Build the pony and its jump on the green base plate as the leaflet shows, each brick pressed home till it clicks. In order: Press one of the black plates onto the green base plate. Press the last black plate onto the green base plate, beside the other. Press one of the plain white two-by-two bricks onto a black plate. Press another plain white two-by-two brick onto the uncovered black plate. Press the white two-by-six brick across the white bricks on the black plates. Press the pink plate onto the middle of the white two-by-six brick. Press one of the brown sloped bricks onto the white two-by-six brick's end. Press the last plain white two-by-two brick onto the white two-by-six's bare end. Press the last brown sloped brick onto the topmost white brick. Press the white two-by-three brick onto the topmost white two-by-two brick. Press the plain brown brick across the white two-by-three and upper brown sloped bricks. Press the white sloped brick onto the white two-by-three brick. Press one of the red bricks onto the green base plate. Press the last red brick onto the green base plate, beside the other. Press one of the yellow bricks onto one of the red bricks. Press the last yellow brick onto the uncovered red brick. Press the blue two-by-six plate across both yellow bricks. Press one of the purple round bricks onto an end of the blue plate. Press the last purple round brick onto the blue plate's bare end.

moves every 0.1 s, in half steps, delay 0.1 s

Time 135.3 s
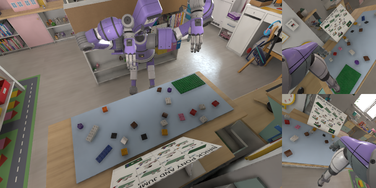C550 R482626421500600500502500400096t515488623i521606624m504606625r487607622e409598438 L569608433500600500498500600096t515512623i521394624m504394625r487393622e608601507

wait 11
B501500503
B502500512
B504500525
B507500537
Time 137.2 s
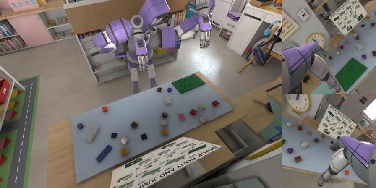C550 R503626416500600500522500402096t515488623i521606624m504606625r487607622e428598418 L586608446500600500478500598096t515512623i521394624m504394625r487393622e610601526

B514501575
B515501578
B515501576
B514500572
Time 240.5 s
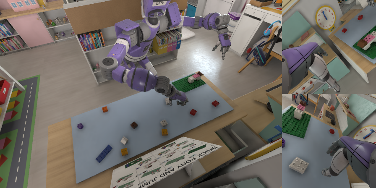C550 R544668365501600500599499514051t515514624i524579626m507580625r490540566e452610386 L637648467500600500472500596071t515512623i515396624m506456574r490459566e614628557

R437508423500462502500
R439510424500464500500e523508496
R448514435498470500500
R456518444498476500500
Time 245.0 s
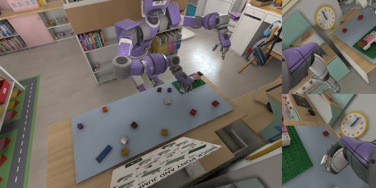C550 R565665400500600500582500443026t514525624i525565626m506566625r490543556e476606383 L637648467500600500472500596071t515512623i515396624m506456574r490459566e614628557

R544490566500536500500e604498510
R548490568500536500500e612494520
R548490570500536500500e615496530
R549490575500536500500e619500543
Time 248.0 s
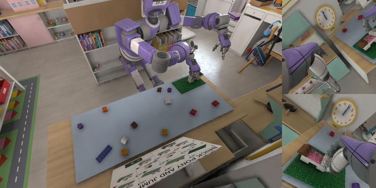C550 R586669430501600501544500410025t514524624i523564626m506565625r490543556e521612399 L637648467500600500472500596071t515512623i515396624m506456574r490459566e614628557

R500522498
R500522498m499488496
R498522498
Ri498483495m499487495
hold
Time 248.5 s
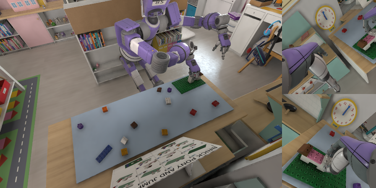C550 R586670430502600501544500410025t514524624i524564626m506564624r490543556e521613399 L637648467500600500472500596071t515512623i515396624m506456574r490459566e614628557

hold
R500514500t502517496i499491497m500493498
R500506500t500501500i499500500m500500501
R500502500t500499500i500501500m500501500e502492500
R500498500t500499500i500502500m500502500
R498484500500498500500t500499500i500502500
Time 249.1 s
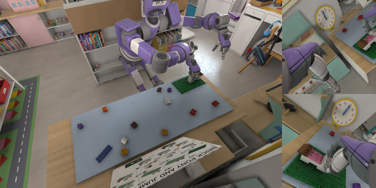C550 R586670430501600501544500410029t514521624i524565626m506566625r490543556e521612399 L637649467500600500472500596071t515512623i515396624m506456574r490459566e614628557

R496472497500492500500t500498500i500502500m500502500
R485470494500480500500t500494500i500510500m500508500r500498504
R473474492500470500500t501492500i500513499m500512500r500499505
R465482488500464500500t501494500r500499505
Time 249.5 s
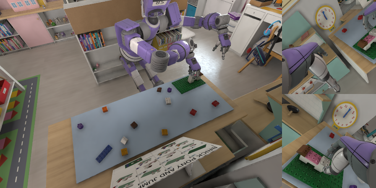C550 R583665429501600501553500415040t514517624i524572626m506572625r490542558e516608395 L637648467500600500472500596071t515512623i515396624m506456574r490459566e614628557

R461494488500464500500r500499505
R461498488500464500500i500501500r500499505e434488467
R463500490500464500500r500499504e437488474
R465500490500464500500t500501500m501501500
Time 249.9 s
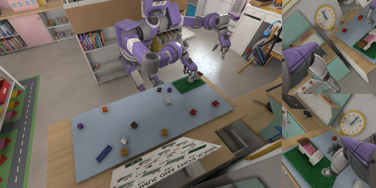C550 R575663427501600501574500433051t515513624i524580625m506579625r490541565e502606388 L637648467500600500472500596071t515512623i515396624m506456574r490459566e614628557

R465504490502462502500t500501500
R467504491502464502500
R467502491500466500500
R467502491500464500500
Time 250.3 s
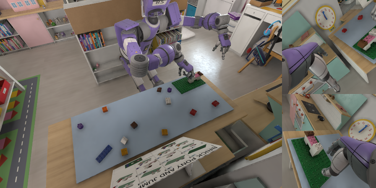C550 R568663425500600501590500456051t515514624i524580625m507580625r490540566e488606384 L637648467500600500472500596071t515512623i515396624m506456574r490459566e614628557

R469502491500464500500
R469502489500464500500e436488494
R467502491502464500500
R469502491500464500500
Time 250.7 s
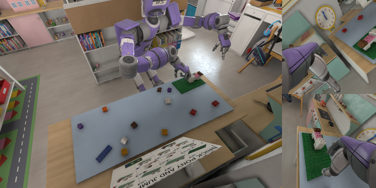C550 R561664423500600501598500482051t515514624i524580625m507580625r490540566e474604383 L637649467500600500472500596071t515512623i515396624m506456574r490459566e614628557

R469502491500464500500
R469502489500462500500
R469502489500464502500
R469502491500464502500
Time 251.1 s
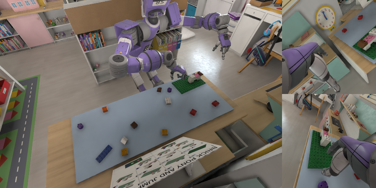C550 R554664421500600501600500510051t515514624i524580625m507580625r490540566e463603383 L637648467500600500472500596071t515512623i515396624m506456574r490459566e614628557

R469502491500464500500
R469504491500464500500
R469504489500462500500e473494506
R469502491500462500500
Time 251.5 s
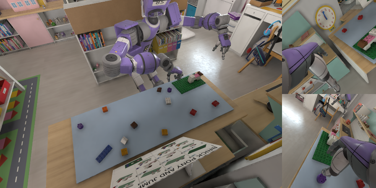C550 R547665419500600500593500536051t515514624i524580625m507580625r490540566e456602385 L637648467500600500472500596071t515512623i515396624m506456574r490459566e614628557

R469502491500464500500
R467502491500464502500
R467502489500462500500
R469502491500464500500
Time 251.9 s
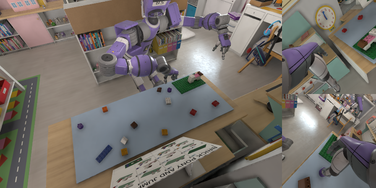C550 R540665417500600500580500560051t515514624i524580625m507580625r490540566e451604386 L637648467500600500472500596071t515512623i515396624m506456574r490459566e614628557

R467504491500464500500
R465506490500464500500
R465508490500462500500
R465512488500462500500e496502501
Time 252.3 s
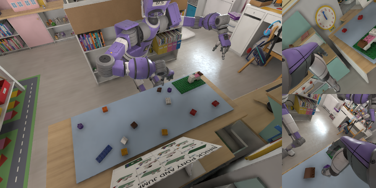C550 R533666415500600501560499580051t515514624i524580625m507580625r490540566e448606387 L637648467500600500472500596071t515512623i515396624m506456574r490459566e614628557

R467518489500464502500e504500499
R471528491500464502500
R479534495500464500500
R490534496498476500500
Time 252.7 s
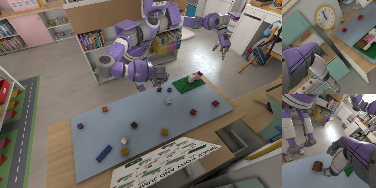C550 R526671413500600501536499593051t515514624i524580625m507580625r490540566e450608386 L637649467500600500472500596071t515512623i515396624m506456574r490459566e614628557

R498532500498490502500
R500520500
R500506500500500500500
hold
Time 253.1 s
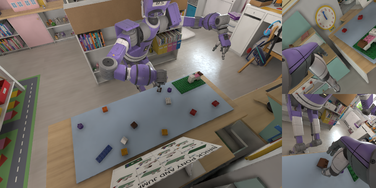C550 R525676412500600500529500596051t515514624i524580625m507580625r490540566e452609386 L637648467500600500472500596071t515512623i515396624m506456574r490459566e614628557

R500500500
R500504500t500503500i500497500m500498500
R500516500t500505500i500495500m500495500
R500530500t500505500i500495500
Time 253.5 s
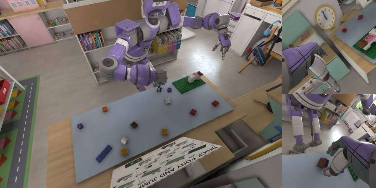C550 R525678413500600500529500596046t515516624i524577625m507578625r490540566e452610386 L637648467500600500472500596071t515512623i515396624m506456574r490459566e614628557

R500530500t500505500i500495500m500495500
R500522500t500504500i500495500m500496500
Rt500504500i500495500m500496500
R500502500t500504500i500495500m500496500
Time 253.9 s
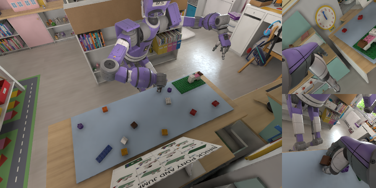C550 R525682412500600500529500596035t515521624i524571625m507572625r490540566e453612386 L637648467500600500472500596071t515512623i515396624m506456574r490459566e614628557

Rt500504500i500496500m500496500
Rt500505500i500496500m500496500
Rt500500499i500501500m500496500
Rt500501500i500499500m499500500
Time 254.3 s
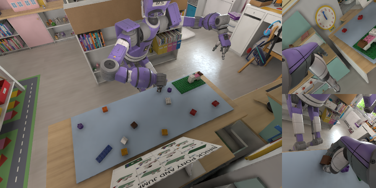C550 R525682413500600500529500596029t515524625i524568626m507568625r490540566e452612386 L637648467500600500472500596071t515512623i515396624m506456574r490459566e614628557

Rt501513497i499494498m499496498r500500499
Rt502525493i499488497m499491496r500500497
Rt503532488i498484495m500486494
Rt503530489m500486495r500500497
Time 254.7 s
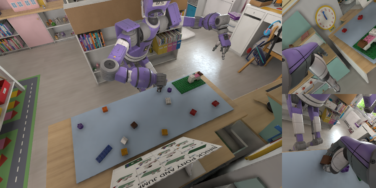C550 R525682412500600500529500596026t515526624i524567625m506568625r490540564e452612386 L637648467500600500472500596071t515512623i515396624m506456574r490459566e614628557

R500498500i498484495r500500497
R502482500500506500500
R506462501500514500500r500500497e485482504
R515458504500524500500e491476503
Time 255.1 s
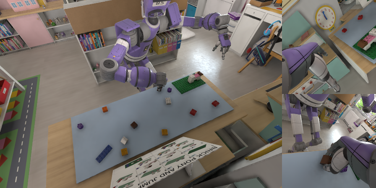C550 R526678413500600500533500594026t515527624i524567625m507568625r490540560e451610386 L637648467500600500472500596071t515512623i515396624m506456574r490459566e614628557

R527466508500534500500r500501497
R535474510500538500500
R537478510500538498500
R537482512500536498500r500501498
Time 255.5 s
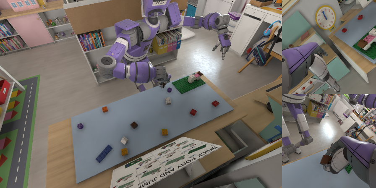C550 R533672414500600500557500582026t515527624i524567625m507568625r490541557e451607386 L637649467500600500472500596071t515512623i515396624m506456574r490459566e614628557

R539486512500538500500
R537488512500538500500
R535490512500538498500
R535490512500538498500e515486496
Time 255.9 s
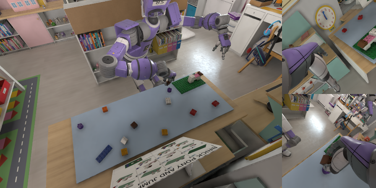C550 R541669417500600500578500563026t515527624i524567625m507568625r490542556e453606385 L637648467500600500472500596071t515512623i515396624m506456574r490459566e614628557

R535490512500538500500e523484496
R535490512502538500500e523484494
R535490512502538498500
R535490510500538500500
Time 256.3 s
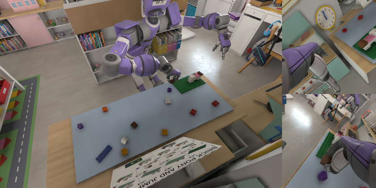C550 R548667419500600500592500538026t515527624i524567625m507568625r490542556e459603384 L637649467500600500472500596071t515512623i515396624m506456574r490459566e614629557

R535488510500540500500
R533490509500540500500
R533490511500538498500
R533492511500538498500
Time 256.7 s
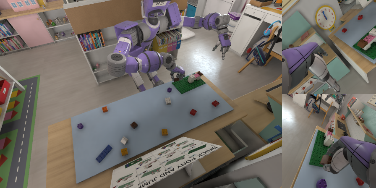C550 R556665421500600500600500510026t515527624i524567625m507568625r490542556e467602383 L637648467500600500472500596071t515512623i515396624m506456574r490459566e614628557

R533490511500538500500
R533490509500538500500
R535490510500538500500
R535490512500538500500
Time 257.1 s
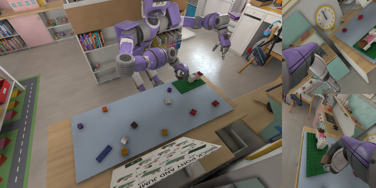C550 R563663424500600500598500481026t515527624i524567625m507568625r490542556e479603383 L637648467500600500472500596071t515512623i515396624m506456574r490459566e614628557

R535490512500538500500
R533492511500538500500e569492513
R535490510500538500500
R537490510500538500500
